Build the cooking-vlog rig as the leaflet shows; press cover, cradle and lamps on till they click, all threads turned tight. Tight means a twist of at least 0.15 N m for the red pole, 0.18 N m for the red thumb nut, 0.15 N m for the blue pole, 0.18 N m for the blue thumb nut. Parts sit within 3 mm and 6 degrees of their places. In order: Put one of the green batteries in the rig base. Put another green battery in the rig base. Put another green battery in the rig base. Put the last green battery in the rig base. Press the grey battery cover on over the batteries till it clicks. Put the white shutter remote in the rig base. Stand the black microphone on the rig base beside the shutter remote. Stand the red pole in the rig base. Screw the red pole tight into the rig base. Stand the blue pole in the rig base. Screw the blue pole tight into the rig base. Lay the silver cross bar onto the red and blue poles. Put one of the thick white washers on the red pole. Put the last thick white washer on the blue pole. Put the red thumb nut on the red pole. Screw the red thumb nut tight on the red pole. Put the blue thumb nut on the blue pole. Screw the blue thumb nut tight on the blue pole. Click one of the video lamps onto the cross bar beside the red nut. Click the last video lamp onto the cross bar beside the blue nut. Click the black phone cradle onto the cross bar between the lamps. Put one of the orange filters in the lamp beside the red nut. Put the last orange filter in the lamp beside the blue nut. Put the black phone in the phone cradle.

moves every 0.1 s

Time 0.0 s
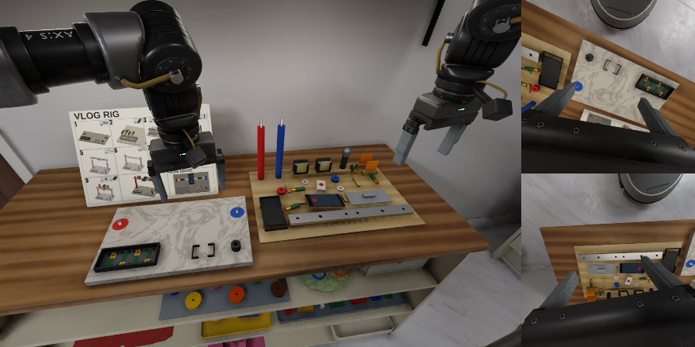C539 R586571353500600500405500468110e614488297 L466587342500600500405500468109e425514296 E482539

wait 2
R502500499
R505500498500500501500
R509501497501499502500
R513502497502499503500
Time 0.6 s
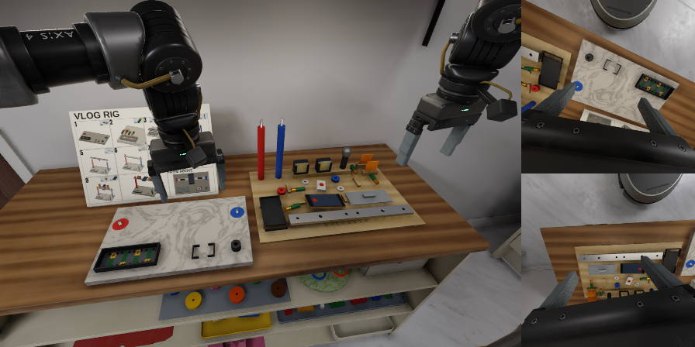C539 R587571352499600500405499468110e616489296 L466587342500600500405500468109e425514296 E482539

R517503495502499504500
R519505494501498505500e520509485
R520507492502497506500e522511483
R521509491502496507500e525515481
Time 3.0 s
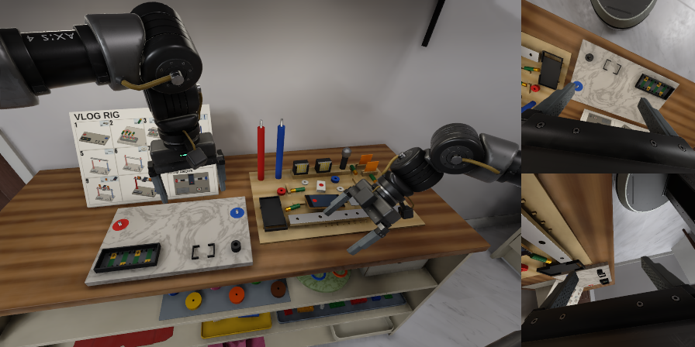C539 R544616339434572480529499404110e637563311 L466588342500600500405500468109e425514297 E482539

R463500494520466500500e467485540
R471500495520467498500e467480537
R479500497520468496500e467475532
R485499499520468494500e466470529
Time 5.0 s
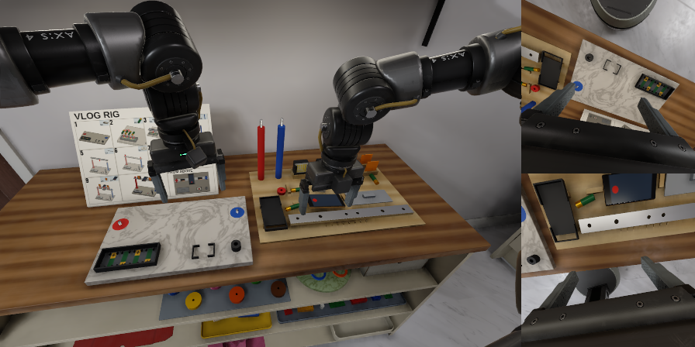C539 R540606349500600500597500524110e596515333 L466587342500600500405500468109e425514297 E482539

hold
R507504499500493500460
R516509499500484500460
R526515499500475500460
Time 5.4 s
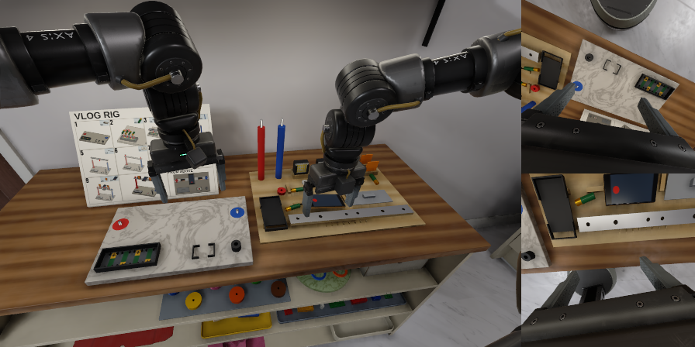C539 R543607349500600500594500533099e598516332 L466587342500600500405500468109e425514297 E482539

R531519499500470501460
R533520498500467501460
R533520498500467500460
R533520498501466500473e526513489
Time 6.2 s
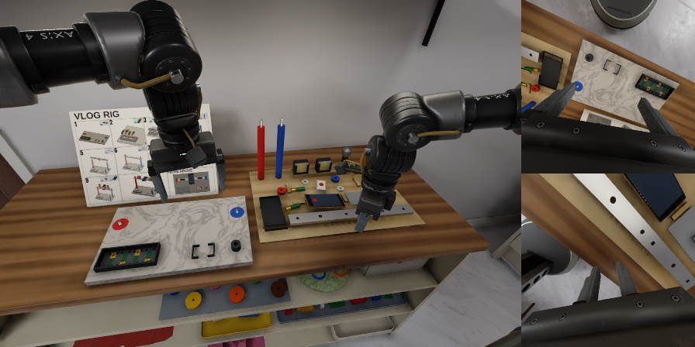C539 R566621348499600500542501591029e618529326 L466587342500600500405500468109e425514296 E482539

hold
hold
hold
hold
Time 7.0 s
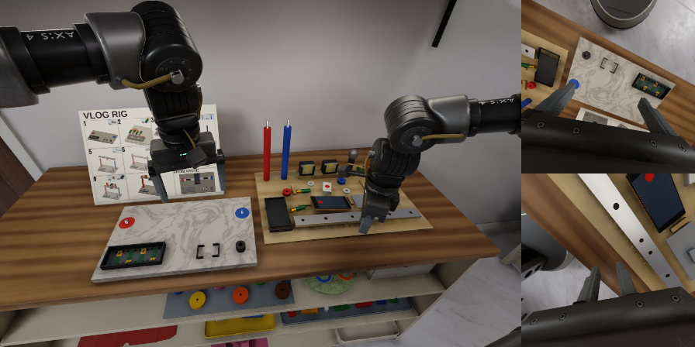C539 R567622349499600501538500593029e618530326 L465587342500600500405500468109e424514297 E482539

L495501501 B519501564
R497500501 B521501570
B521501569
B519501564
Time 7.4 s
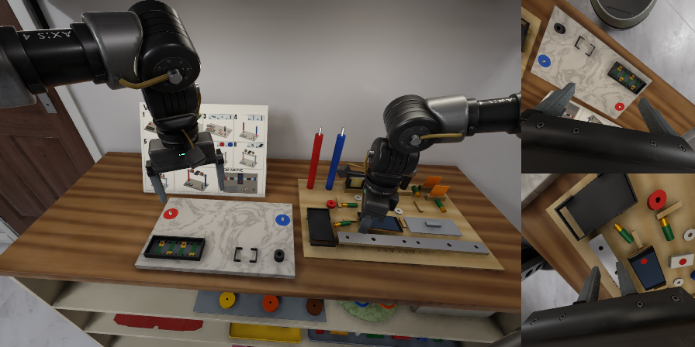C539 R567622348499600499537501593029e619530325 L465587342500600500405500468109e424514296 E482539

R500499499 B515501552
B511501537
R501499498501500500500 B506500519
R502500498 L502499499
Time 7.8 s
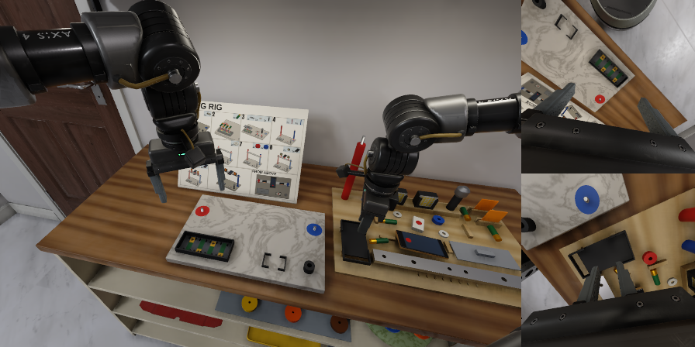C539 R567622348499600500537501593029e619530325 L465587342500600500405500468109e425513296 E482539

R503500498 L503499500
hold
L500500500
hold
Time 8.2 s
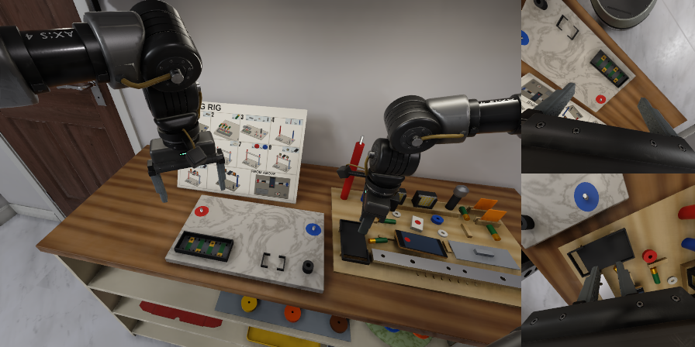C539 R567622348499600500537500593029e619530325 L465587342500600500405500468109e425514297 E482539

hold
hold
hold
hold
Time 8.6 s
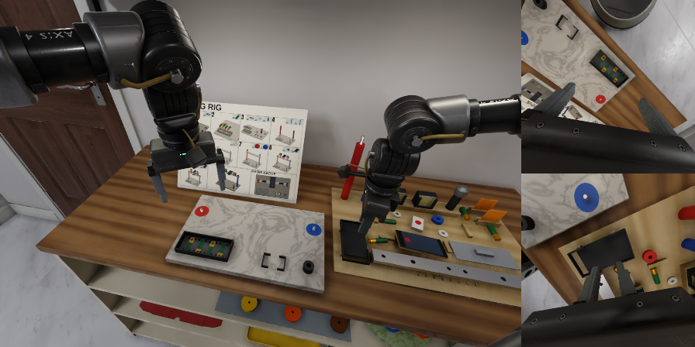C539 R567622348499600500537500593029e619530325 L465587342500600500405500468109e425514297 E482539

hold
E495500
E475500
E448501
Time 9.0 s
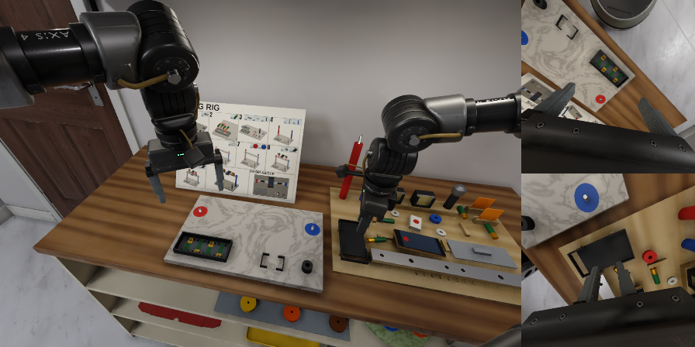C539 R565622349499600500535500594029e617530327 L463587341500600500406500466109e423514295 E481539

E429501
E431501
hold
hold
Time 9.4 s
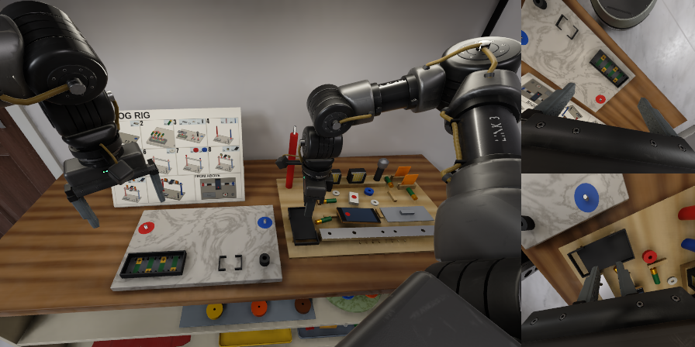C540 R531622362499600500509500600029e587530354 L435587327500600500418500443109e409514272 E465539

hold
hold
hold
hold
hold
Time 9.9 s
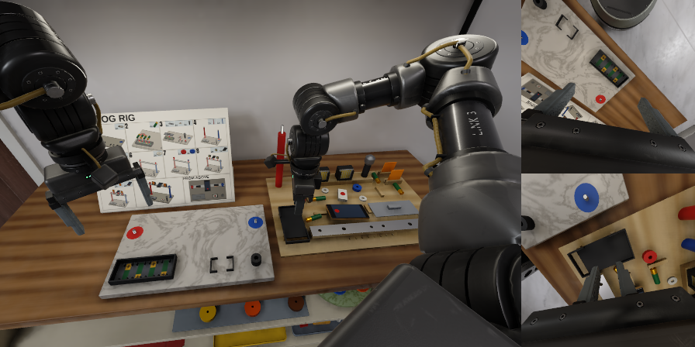C540 R527622362499600500506500600029e583530357 L432587325500600500420500440109e407514269 E464539

R506503502500494500500
R512507503500488500500
R517511504500484500500
R518511505500483500500
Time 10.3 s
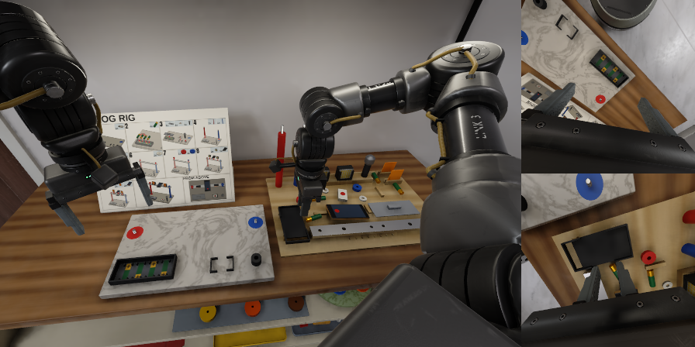C540 R530624363499600500494500600029e587532356 L432587325500600500420500440109e407514269 E464539

R517511506500482500500
R517511505500482500500
R517511505500483500500
R515509504501485500500
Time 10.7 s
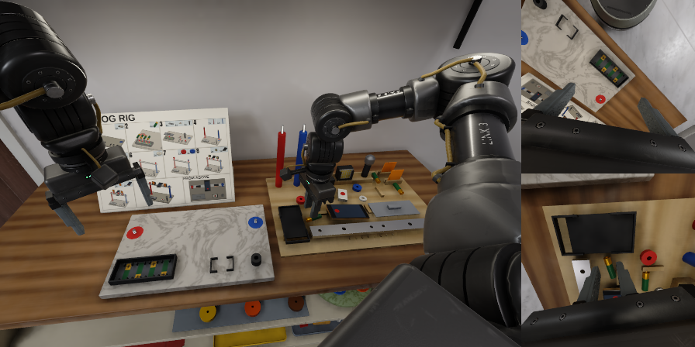C540 R538629366499600499468500595029e592536354 L432587325500600500420500440109e407514269 E464539

R510506503501490500500
hold
R500500500500499500500
hold
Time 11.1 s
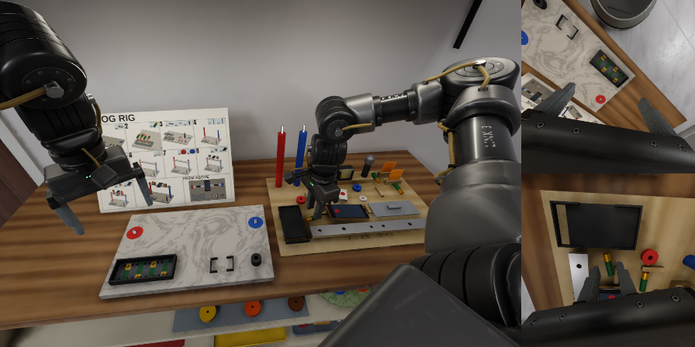C540 R539630366499600500462500592029e595538354 L432587325500600500420500440109e407514269 E464539

hold
R500510500500501500500
R499519500e497513504
R499523500499501500500e499516504
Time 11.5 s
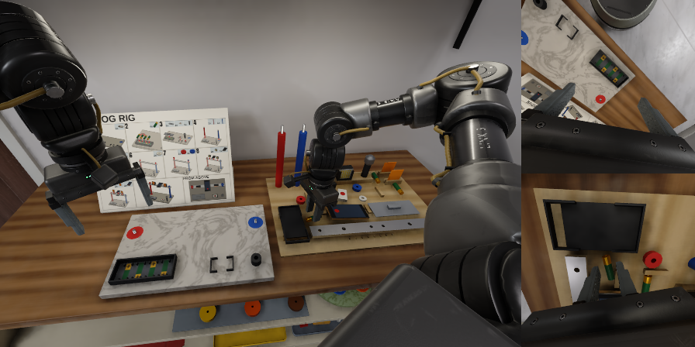C540 R539635367499600500463500593029e594540354 L432587325500600500420500440109e407513269 E464539

R499517500e499515503
R500509500
hold
hold
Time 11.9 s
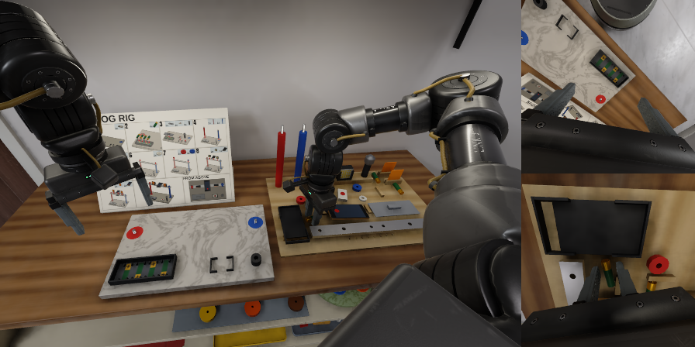C540 R539638366499600499463500593029e593543355 L432587325500600500420500440109e407513269 E464539

R500500499500500501471
hold
hold
hold
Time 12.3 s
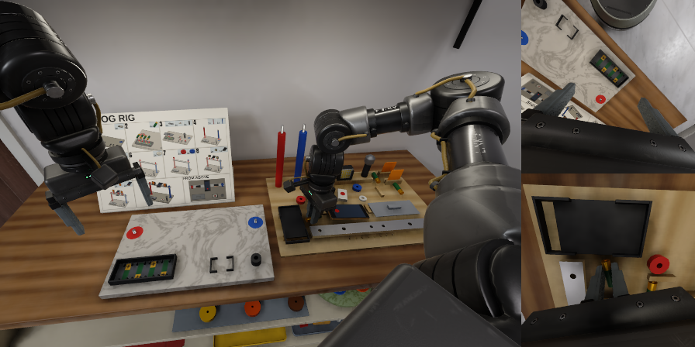C540 R539638366498600499463500593013e594544355 L432587325500600500420500440109e407513269 E464539

hold
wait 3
R500491500
R497482500500502500500
R482476501500511500500
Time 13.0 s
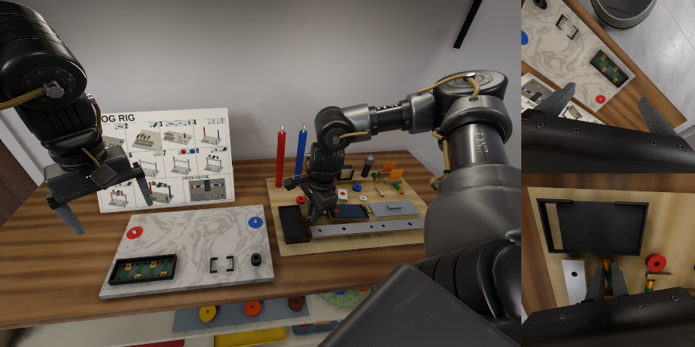C540 R539635366498600499464500593013e595543354 L432587325500600500420500440109e407513269 E464539

R466476503500521499500
R452478504499529499500
R448479504499531499500
R453483503500528500500e456483511
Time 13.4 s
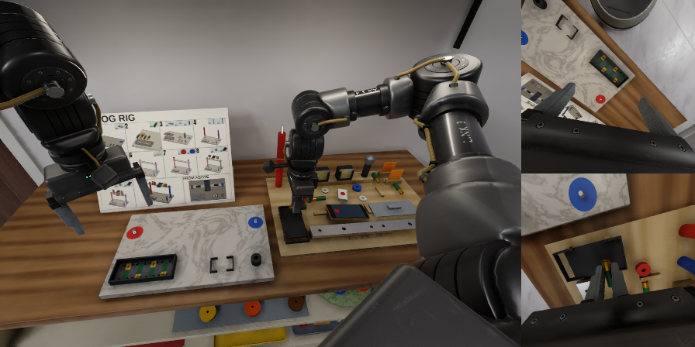C540 R524627367499600499496501600013e581536359 L432587325500600500420500440109e408513269 E464539

R465486502500522500500
R481492501500513500500
hold
R499500500
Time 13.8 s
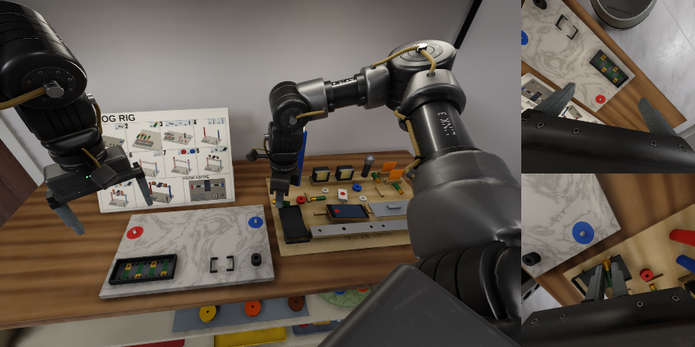C540 R514623368499600499516501599013e571533361 L432587325500600500420500440109e407513269 E464539

hold
hold
B496500503
B485500512
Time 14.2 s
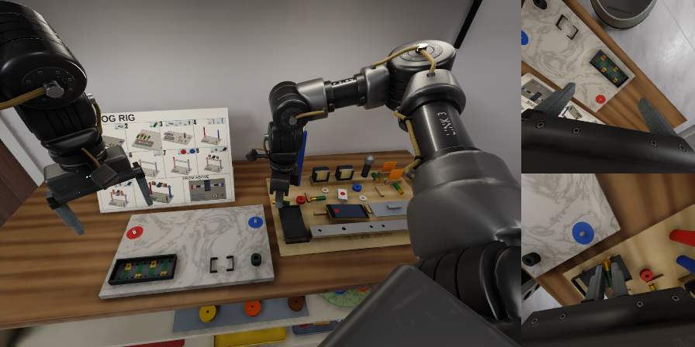C540 R514623368499600499516501599013e571533361 L432587325500600500420500440109e408513269 E464539

B470499525
R500498497 L501498496 B455499538
B445498545
B440498549
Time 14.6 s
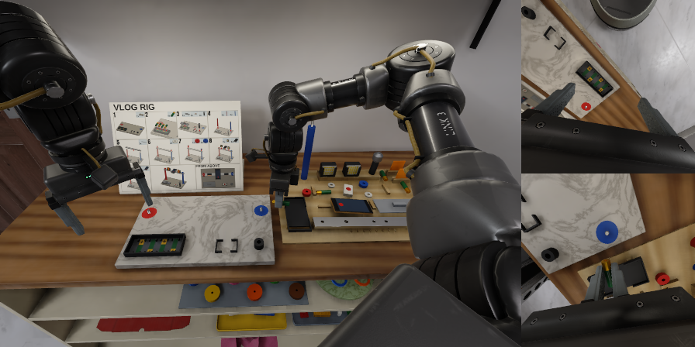C540 R514623368499600499516501599013e571533361 L432587325500600500420500440109e408513269 E464539

L500499499 B441497550
R500501501 B446498545
B458499534
B472499522
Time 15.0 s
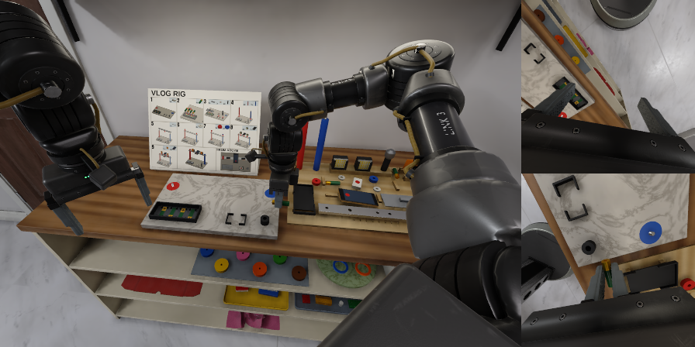C539 R514623368499600499516501599013e571533362 L432587325500600500420500440109e407513270 E464539

R501501502 L500501503
L500503505
R500502503 L499503504
L500501501
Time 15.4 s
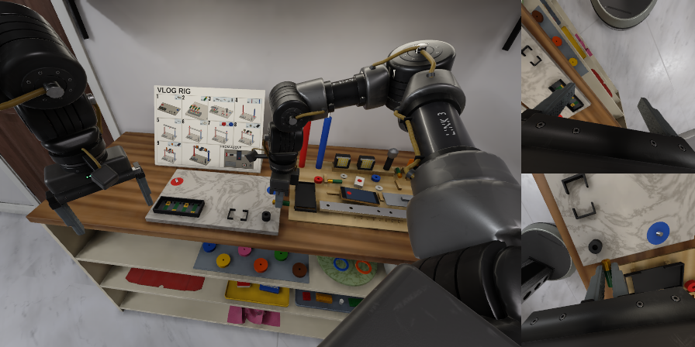C540 R514623368499600499516501599013e571533361 L432587325500600500420500440109e407514269 E464539

hold
hold
hold
hold
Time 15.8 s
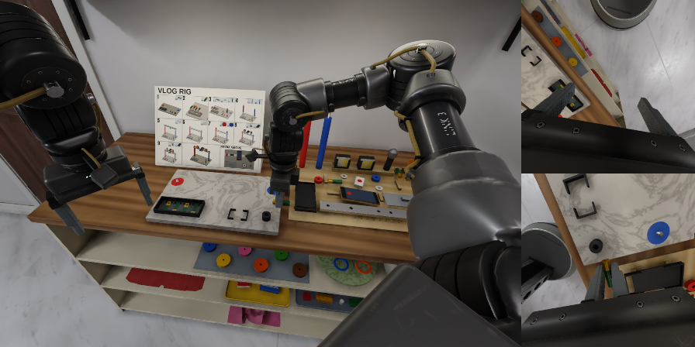C540 R514623368499600499516501599013e571533361 L432587325500600500420500440109e407514269 E464539

hold
hold
R498499499500501500500
R489500501500507500500
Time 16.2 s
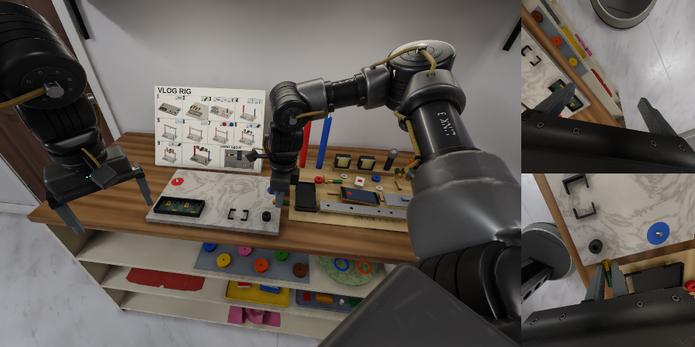C540 R514623368499600499516501599013e571533361 L432587325500600500420500440109e407514269 E464539

R477500503500514500500
R462500505500522499500
R452499505500528499500
R446500505501532499500
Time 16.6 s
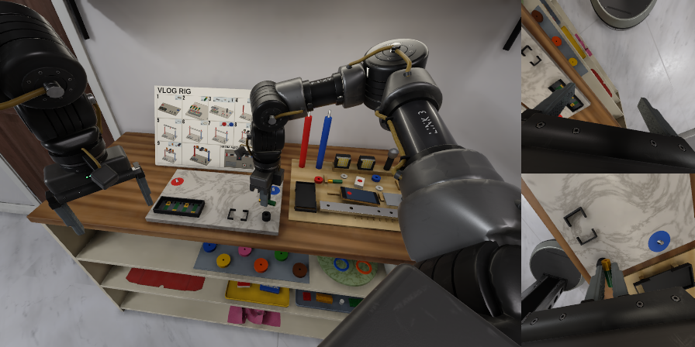C540 R504623369499600499536501593013e558533363 L432587325500600500420500440109e407513269 E464539

R446500506501532500500
R446500506501532500500
R447500506501532500500e446501495
R446502505501533500500e445497491
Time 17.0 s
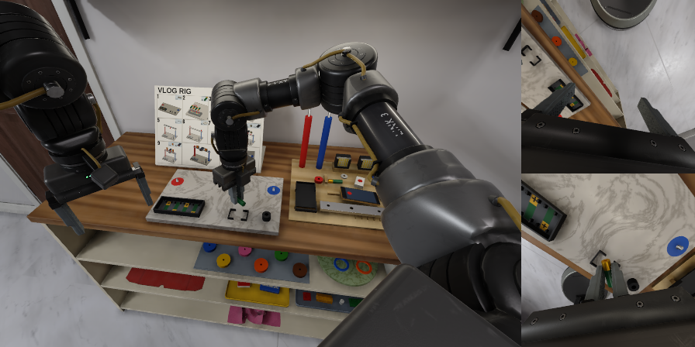C540 R481623372500600500575500566013e538534363 L432587325500600500420500440109e407513269 E464539

R446503506501533500500e444500488
R446505506501533500500
R447507506501533500500
R448509505501533501500
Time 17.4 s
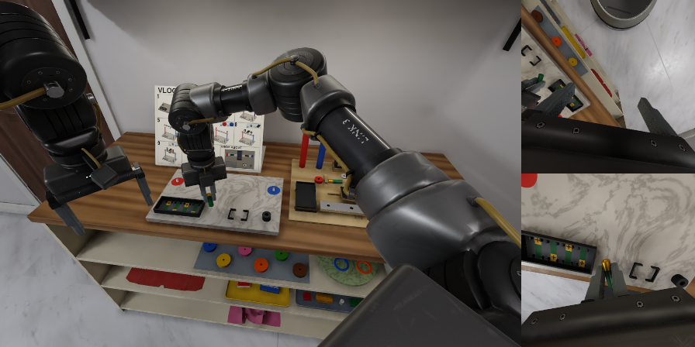C540 R460625374501600500596499527013e516537357 L432587325500600500420500440109e407513269 E464539

R451510504500531501500
R458509503500526501500
R468507503500520500500
R482504503501512500500
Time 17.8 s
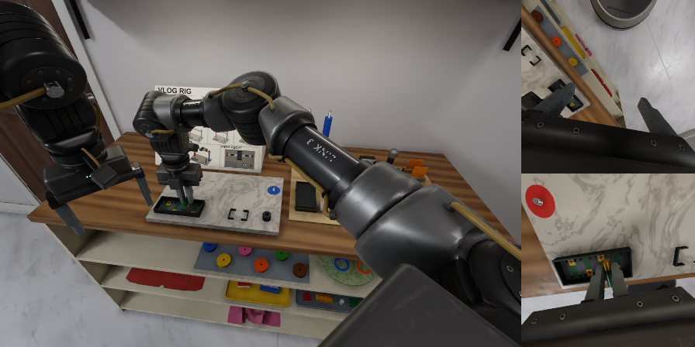C540 R444629375500600500600500492013e498544348 L432587325500600500420500440109e408513269 E464539

hold
hold
hold
hold
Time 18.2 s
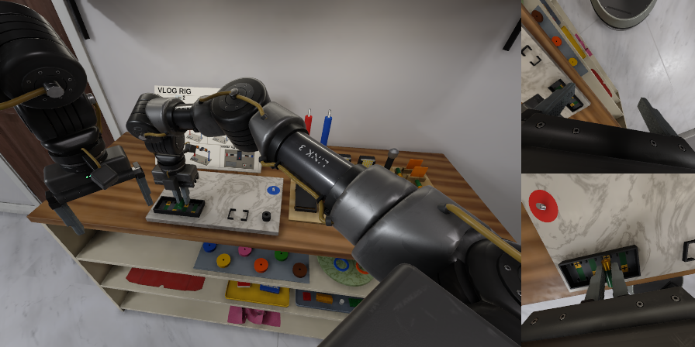C540 R442629375500600500599500487013e495545347 L432587325500600500420500440109e407514269 E464539

R500501500
R500503500501500500500
R501505501
R501505501501500500500
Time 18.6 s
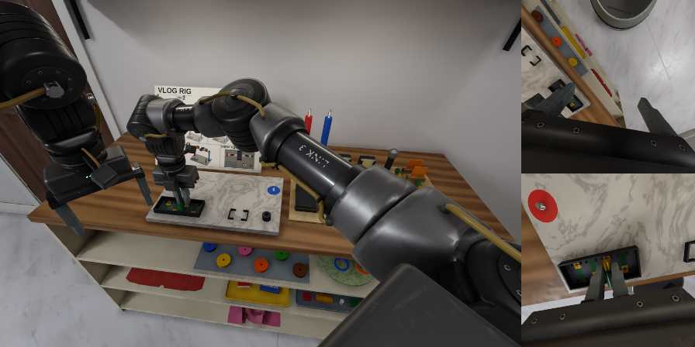C540 R442630376500600501599500487013e495546347 L432587325500600500420500440109e407513269 E464539

R500505500
hold
R499503498
R500503499
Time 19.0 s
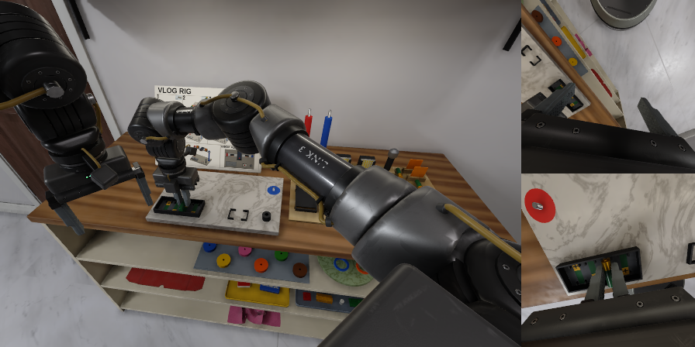C540 R442632376500600502599500487013e495547347 L432587325500600500420500440109e407513269 E464539

R500505499
R501507500
R500509500
R500509500
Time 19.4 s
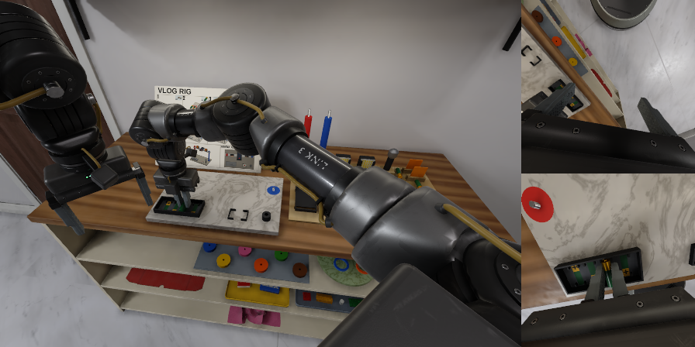C540 R442633376500600502599500487013e495548347 L432587325500600500420500440109e407514269 E464539

R500509500
R501510500
R501509500
hold
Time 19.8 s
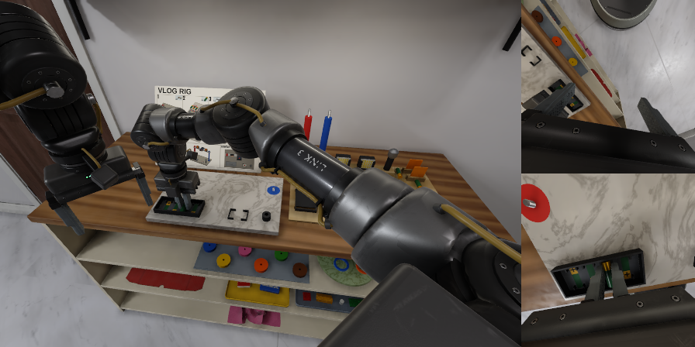C540 R442635376500600502599500487013e495549347 L432587325500600500420500440109e407514269 E464539

hold
R501502500
R501500500500500500510
R500500500500500500506
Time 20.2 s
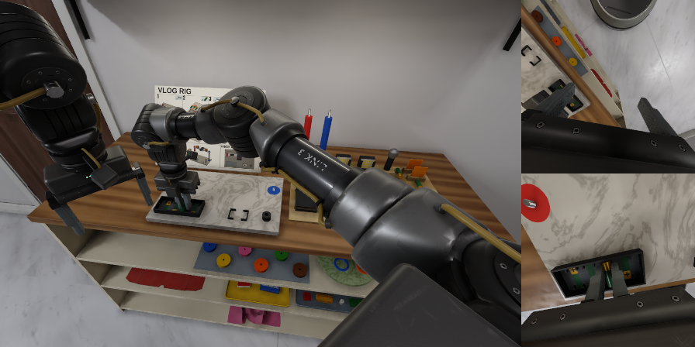C540 R442635375500600502599500487015e495549347 L432587325500600500420500440109e407514269 E464539

R500499500
hold
hold
hold
hold
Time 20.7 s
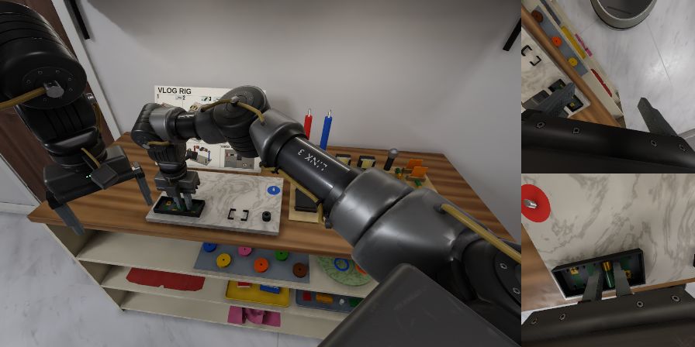C540 R442635375500600502599500487019e495549347 L432587325500600500420500440109e407513269 E464539

R501490500
R504481500
R518477500501506501500e526473514
R535481499502513502500
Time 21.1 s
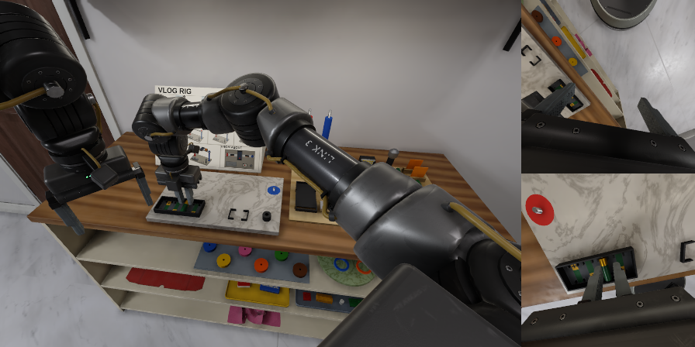C540 R446629376499600503599501483019e499544349 L432587325500600500420500440109e408513269 E464539

R550485499502518503500e566477531
R556488498502519504509e569481527
R558491496500520503500
R558493492499520502500
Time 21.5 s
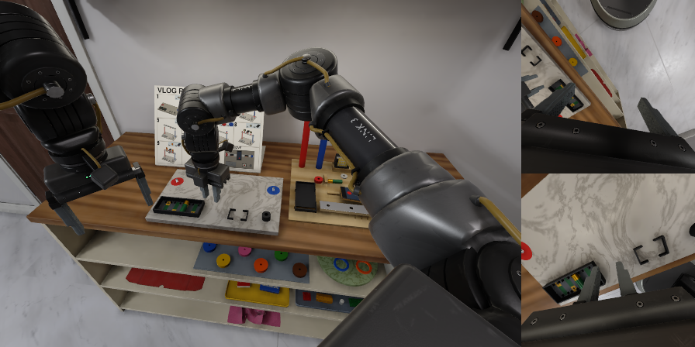C540 R467624375496600506591506459028e523536360 L432587325500600500420500440109e407514269 E464539

R557494489498520501500e560492511
R558496487498520501500e557489506
R559496486497520500500e556491503
R556497486497519500500e554497501
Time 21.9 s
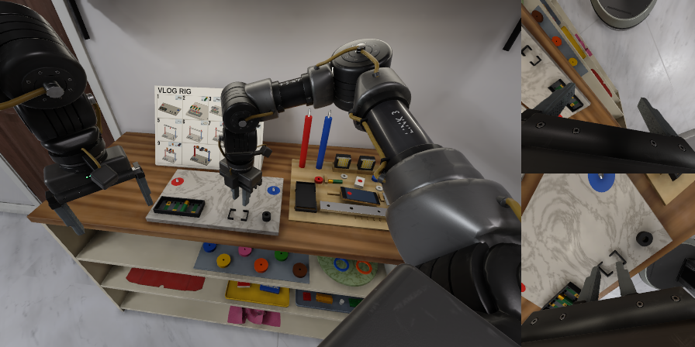C540 R489623370496600504577506436028e546533363 L432587325500600500420500440109e407514269 E464539

R548497488497517500500
R537498490498513500500
R522499494499508499500
hold
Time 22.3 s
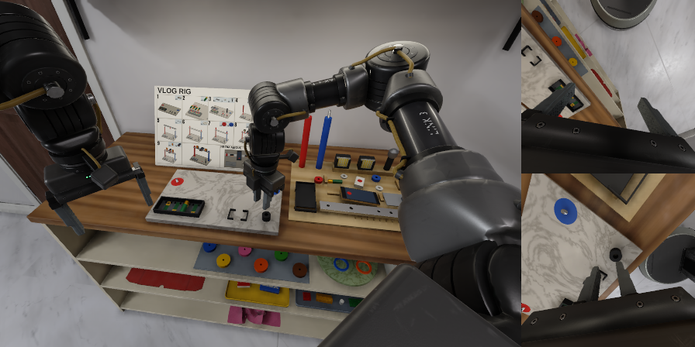C540 R502622367496600503566505425028e561534363 L432587325500600500420500440109e407514269 E464539

R501500500
hold
hold
B504500499
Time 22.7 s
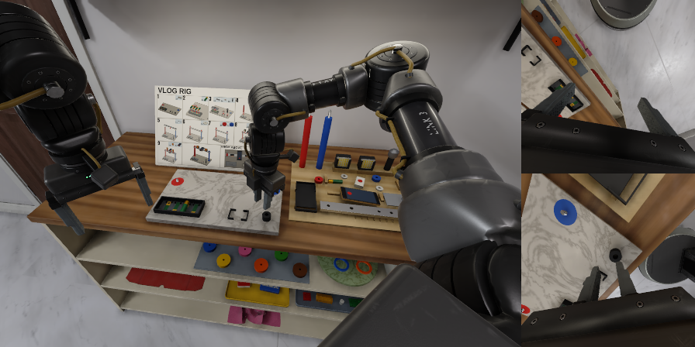C540 R502622367497600503566505425028e561533363 L432587325500600500420500440109e407514269 E464539

B514500495
B530500491
B544500492
B555500493
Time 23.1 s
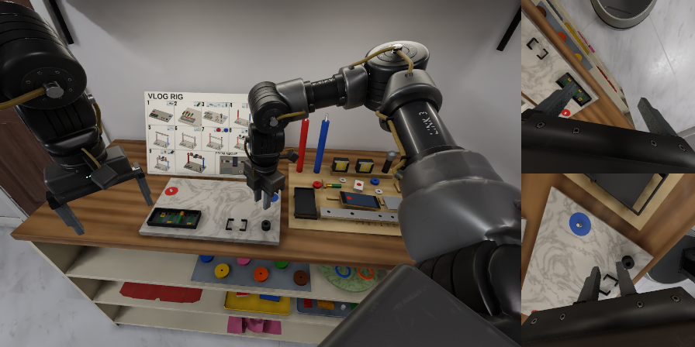C540 R502622367496600503566505425028e562534361 L432587325500600500420500440109e408514267 E464539

B560501490
B560501488
B554501487
B544501488
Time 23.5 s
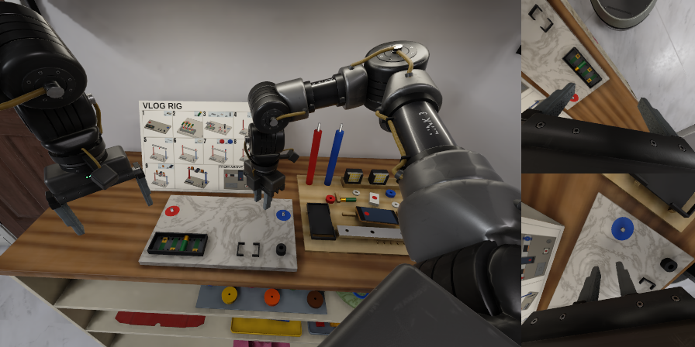C540 R502622367497600503566504425028e563533361 L432587325500600500420500440109e409513266 E464539

B530501493
B515502496
B503502490
B499502474
